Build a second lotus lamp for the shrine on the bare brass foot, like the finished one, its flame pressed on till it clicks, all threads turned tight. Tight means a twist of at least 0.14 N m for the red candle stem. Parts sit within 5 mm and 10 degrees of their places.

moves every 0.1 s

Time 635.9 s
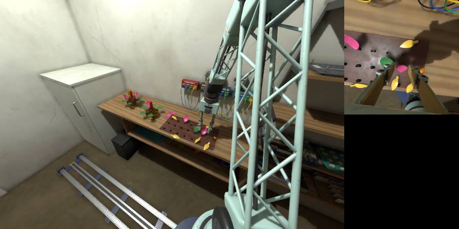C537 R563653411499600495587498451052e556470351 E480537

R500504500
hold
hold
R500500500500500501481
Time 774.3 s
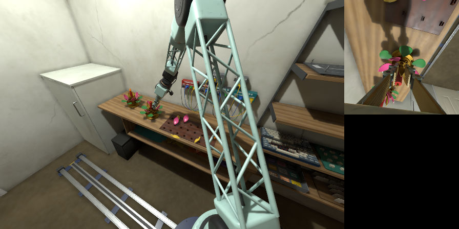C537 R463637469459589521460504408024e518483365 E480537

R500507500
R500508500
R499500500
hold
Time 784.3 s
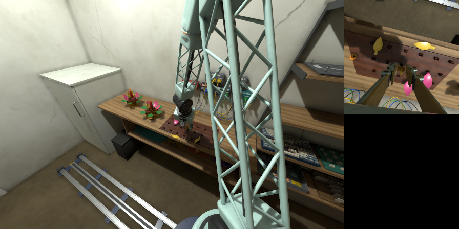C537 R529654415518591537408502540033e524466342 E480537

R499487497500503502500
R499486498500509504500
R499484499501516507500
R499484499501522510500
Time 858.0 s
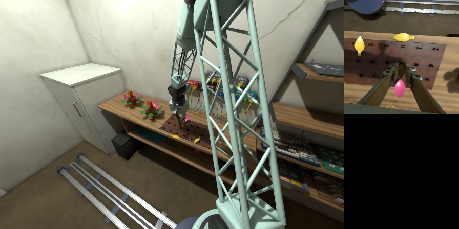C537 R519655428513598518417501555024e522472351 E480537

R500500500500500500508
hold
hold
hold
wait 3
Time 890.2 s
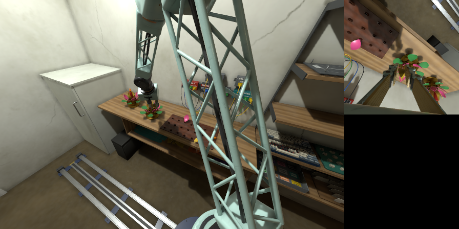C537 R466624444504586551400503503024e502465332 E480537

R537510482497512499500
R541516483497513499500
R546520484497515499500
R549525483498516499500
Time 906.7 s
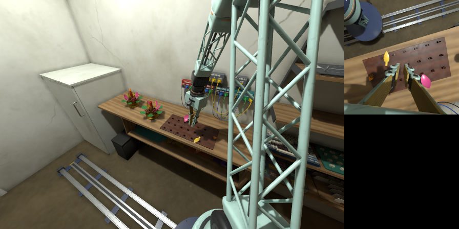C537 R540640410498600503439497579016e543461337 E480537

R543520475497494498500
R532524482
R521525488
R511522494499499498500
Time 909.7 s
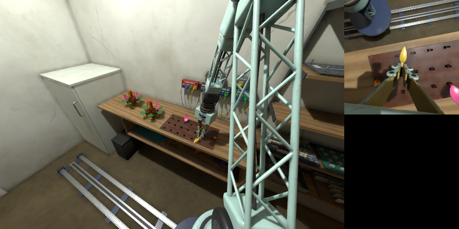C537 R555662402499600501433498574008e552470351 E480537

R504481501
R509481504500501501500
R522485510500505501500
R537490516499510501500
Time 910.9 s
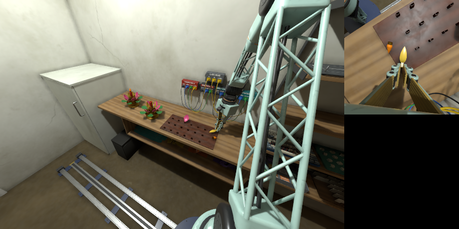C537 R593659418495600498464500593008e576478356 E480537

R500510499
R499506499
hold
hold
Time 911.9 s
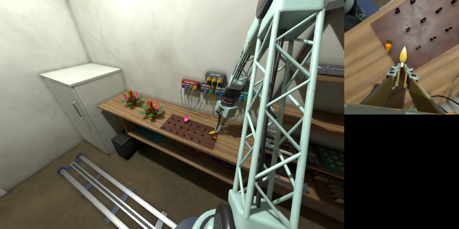C537 R593662418496600499464500593008e576479357 E480537

hold
hold
hold
hold
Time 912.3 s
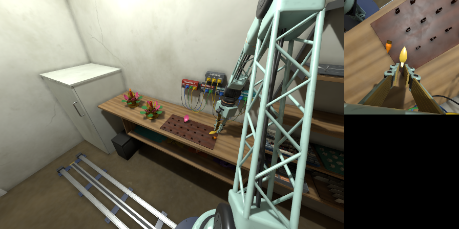C537 R593662418496600499464500593018e576479357 E480537

hold
hold
R500494500
R500489499500501500500
R500488499500504500500
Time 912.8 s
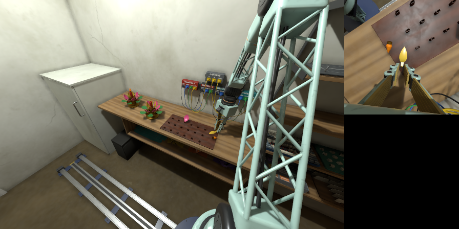C537 R593659418496600499465500594018e576477356 E480537

R499492500500509500500
R498495500499518500500
R497495499499526499500
R497496499499532499500
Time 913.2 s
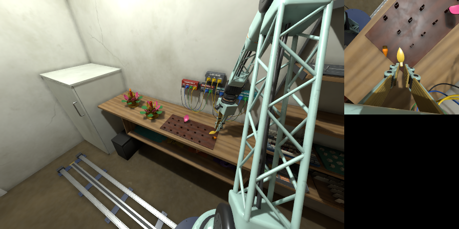C537 R592657417497600499493501600018e575476354 E480537

R497497498499536499518
R497497498499537499500
R497498499499537499500
R497497499499537500500
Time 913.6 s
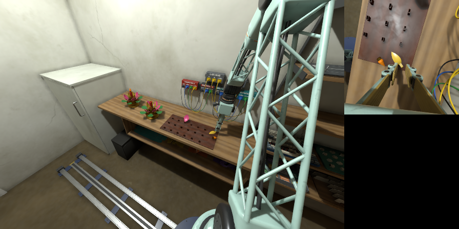C537 R591656417498600500544501590035e573474353 E480537

R497498499499538500500
R497498498499538500500
R496498499499538499500
R497498499499537499500
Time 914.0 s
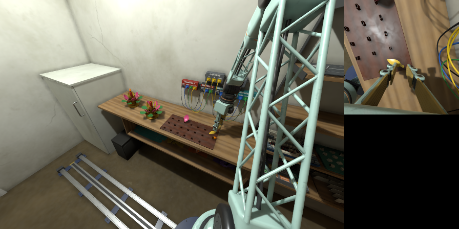C537 R589655416498600500584502553036e572474352 E480537

R497497499499537499500
R498497498499538500500
R497497499500538500500
R497498499500537499500
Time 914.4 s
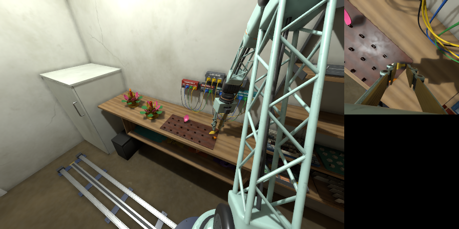C537 R588654416499600500600501502036e571473351 E480537

R497498499500537499500
R497497499500537500500
R497497499500537500500
R497497499499538500500
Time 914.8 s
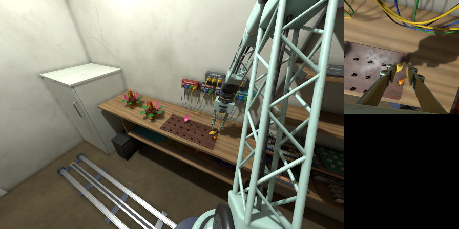C537 R587653415499600500587501451036e570471350 E480537

R497498499499538500500
R497497499500537500500
R496497499500535499500
R496498498500529499500
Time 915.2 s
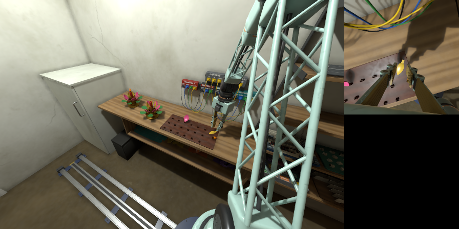C537 R586651415500600500556500417036e568471349 E480537

R495500498500523500500
R497503498500513500500
R498505499500506500500
R500506500
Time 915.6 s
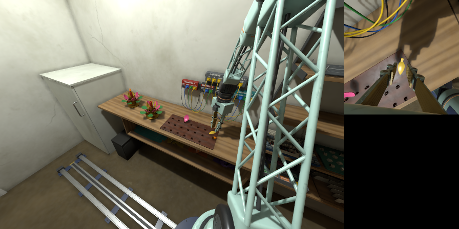C537 R584653414501600500535500406036e567471349 E480537

R500504500
hold
hold
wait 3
R501503500
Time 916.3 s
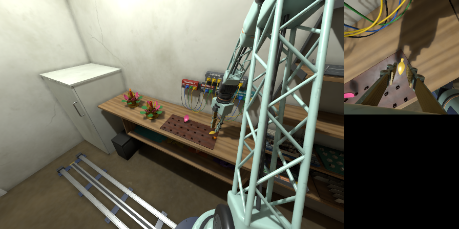C537 R584653414500600500536500407036e568471350 E480537

R501506501
R501511501
R500514501
R500515500
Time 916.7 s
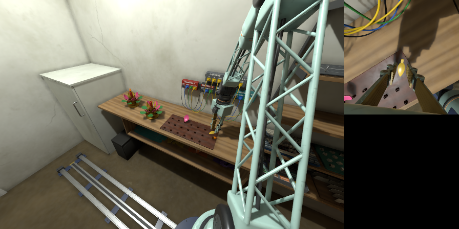C537 R585657415500600500536500407036e568474353 E480537

R500513500
R500510500
R500507500
R500504500
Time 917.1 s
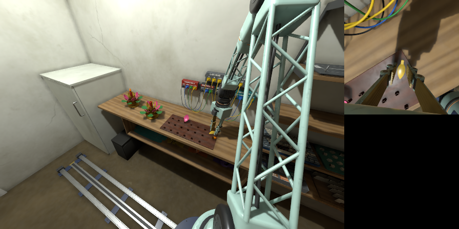C537 R585662414500600500536500407036e569476356 E480537

hold
hold
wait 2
R500502500500500500490
R500502500500500500490
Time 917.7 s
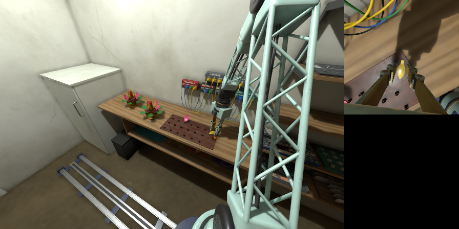C537 R585662415500600500536500407036e569476356 E480537

R500502500500500500490
R500501500500499500493
hold
R500501500500500500493
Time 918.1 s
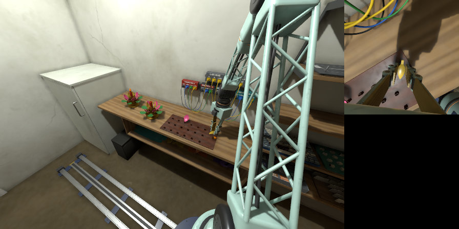C537 R585662414500600500536500407025e570476356 E480537

hold
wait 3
R500501500500500500496
R500501500500500500509
hold
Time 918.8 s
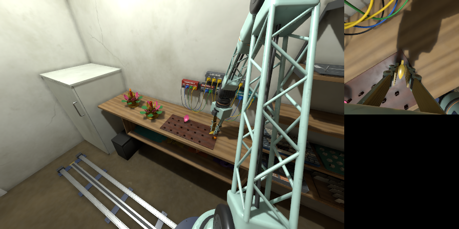C537 R585662415500600500536500407023e570476356 E480537

hold
hold
hold
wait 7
R500495500
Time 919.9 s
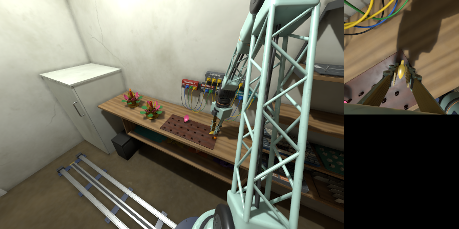C537 R585662415500600500536500407024e570476356 E480537

R498488501
R493478503
R485473507500501500507
R474473511499503500500
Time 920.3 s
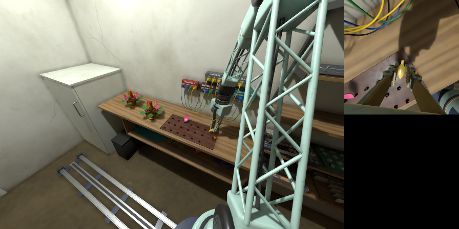C537 R582654416500600500536500407024e566472351 E480537

R464476516499504500500
R455479520499507500500
R448480523500509501500
R444482525501512501500
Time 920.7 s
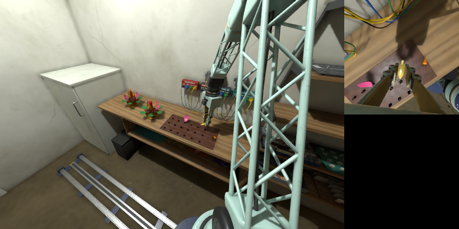C537 R565645424502600499527499404024e555469349 E480537

R443483525501513502500
R443483525501514502500
R443484525501514502500
R442483525501514502500
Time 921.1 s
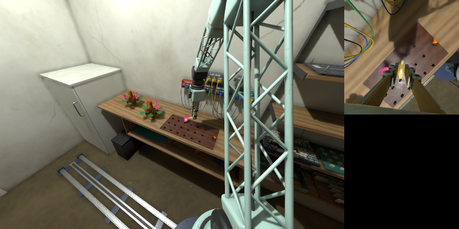C537 R541638434502600500507499400024e542470351 E480537

R443484525501514502500
R443483524500514502500
R443484524500514502500
R443484525501514502500
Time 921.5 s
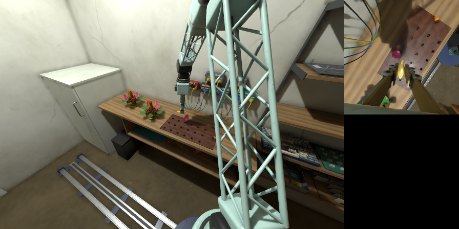C537 R518631444502600499487499401024e530473353 E480537

R442484526501514502500
R443484525501514502500
R443484525501513502500
R443483525501513502500
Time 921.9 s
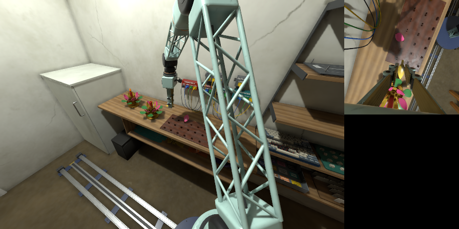C537 R495623454502600499468500405024e519477358 E480537

R443485525501512502500
R447488524501509502500
R452493522501507501500
R460501519
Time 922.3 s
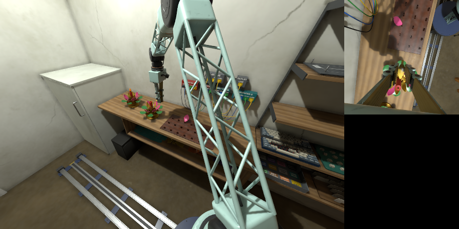C537 R473618464501600499455500411024e507485363 E480537

R468509515501502502500
R482515509
R491517505
R498518502
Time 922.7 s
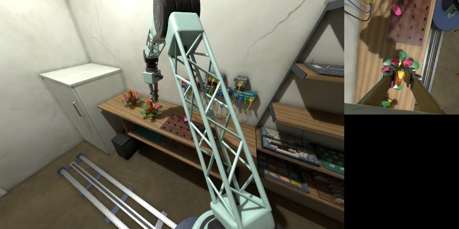C537 R464622468500600499453499412024e502491368 E480537

R499517501
R499515501
R498513501
R496512503
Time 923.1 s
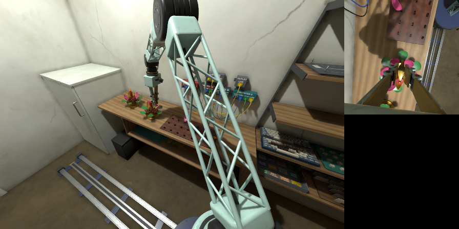C537 R463629469499600500453499412024e501493369 E480537

R494511503
R492509504
R492507504
R494504504501501500500
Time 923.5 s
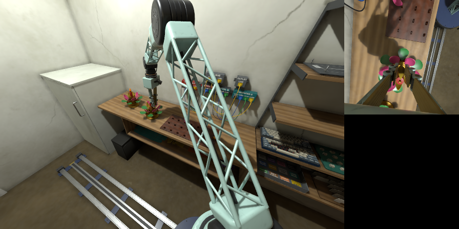C537 R460632470500600499453499412024e499496372 E480537

R496503502
R499501501502500503500
R500500500504499507500
R502499499506498512500
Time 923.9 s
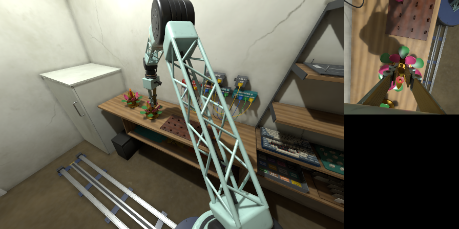C537 R459633471496600502453500412024e500495371 E480537

R503498498509497516500
R504499498510497519500
R505498498510498520500
R504499499509498518500
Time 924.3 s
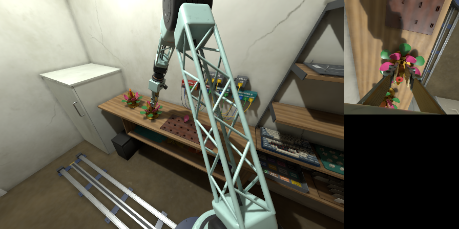C537 R460633470474595515456502410024e511485365 E480537

R503499499507498516500
R503499499506498514500
R503500500506498514500
R503500500507498513500
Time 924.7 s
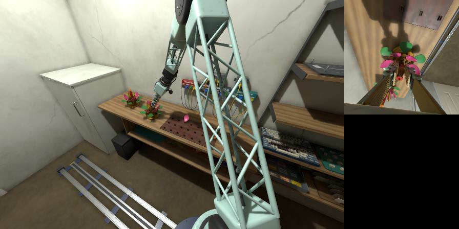C537 R461633470455586523458502409024e520482364 E480537

R503500500507498513500
R502500500506498511500
R502500500504499509500
R501500500503499506500
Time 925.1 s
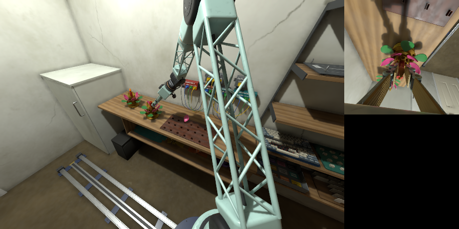C537 R462633469442576529459504409024e525483365 E480537

R500500501502500504500
hold
R500501500500500501500
hold
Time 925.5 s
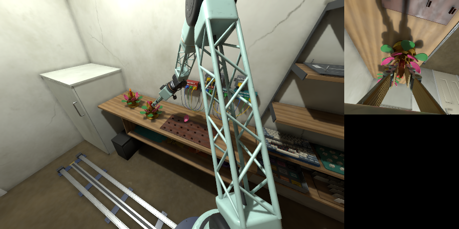C537 R462633470439574530459504409024e526483366 E480537

hold
hold
R505497497
R509494494
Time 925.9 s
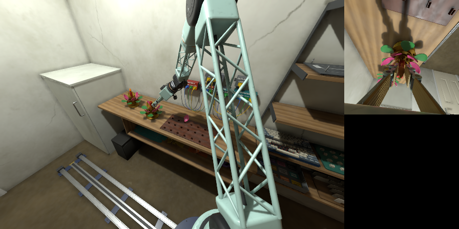C537 R463633469439573530459504409024e527483366 E480537

R513488492501499500500
R515483492502497498500
R521476488506493494500
R527472483511488490500
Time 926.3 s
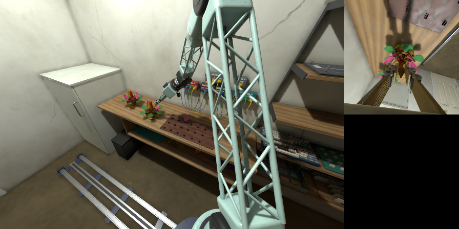C537 R471625465440574532466512407024e531477359 E480537

R530473481516483486500
R530477482519478483500
R525482484520476481500
R522486485520475480500
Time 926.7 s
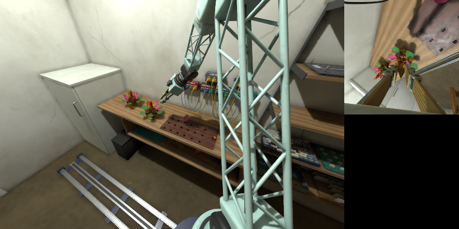C537 R482615458448577536501542409024e535467346 E480537

R520489486519475479500
R519490487518475479500
R518490487517475479500
R517491487517474478500
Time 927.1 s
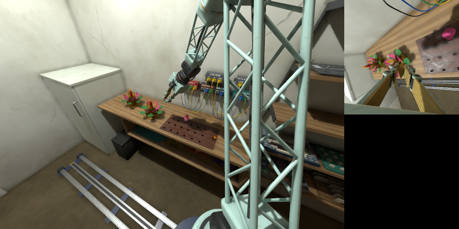C537 R490611452457581540545558432024e536461335 E480537

R517492486516473478500
R516493486515474478500
R516494487514474477500
R515494486514473477500
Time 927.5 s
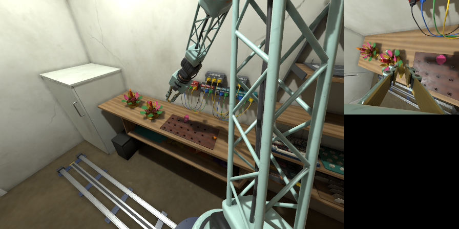C537 R497608446467584544581549469024e536456326 E480537

R515495487513473477500
R516496486512473477500
R515497486511473476500
R515498486510473476500
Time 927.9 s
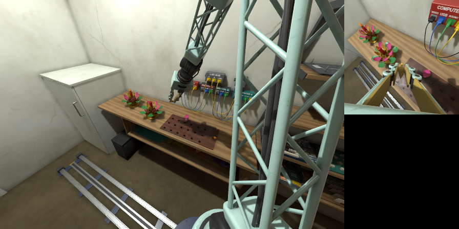C537 R503606441476585547597521511024e536452318 E480537

R514498486509473476500
R515499486507473476500
R514501487506475477500
R513502488505477479500
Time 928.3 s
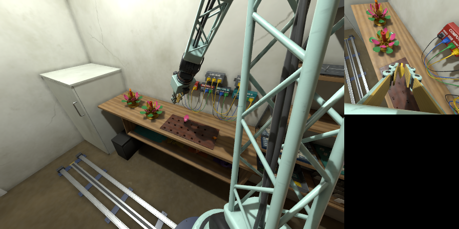C537 R508605436485586549589491544024e535450311 E480537

R512503489505479481500
R511503490504482483500
R510503491503483485500
R510502492502485486500
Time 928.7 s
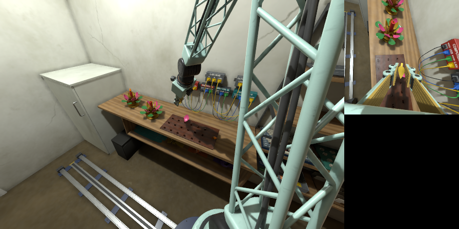C537 R512606431492585552566466567024e535449308 E480537

R510502493501485486500
R509503492501486486500
R509504492501486486500
R508505493501485486500
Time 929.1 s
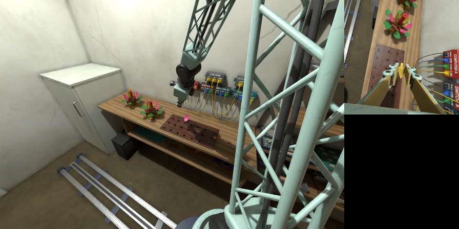C537 R516608428497585552543454578024e534448306 E480537

R508505493501485486500
R509508492501484485500
R509508491501483484500
R510511491500481481500
